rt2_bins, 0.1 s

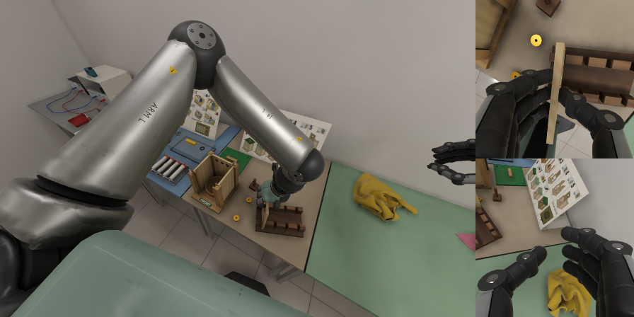R 562 -380 410, 52 62 -58, 85 -39 35, 17, tips 0 -18 145, 23 16 146, 0 16 146, -23 16 146. L 437 16 171, 19 17 -97, 24 -96 -12, 2, tips 0 11 145, 23 -9 146, 0 -9 146, -23 -9 147. Base. Head 20 48. Camera 129 23 730, 62 23 -75, 34 -94 0

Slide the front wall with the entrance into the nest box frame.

0 128 128 128 128 128 128 221 128 128 128 128 128 128 128 128 128 128 128 128 128 128 135 128 128 128 255 128 128 128 128 128 128 128 128 128 128 128 128 128 128 128 128 128
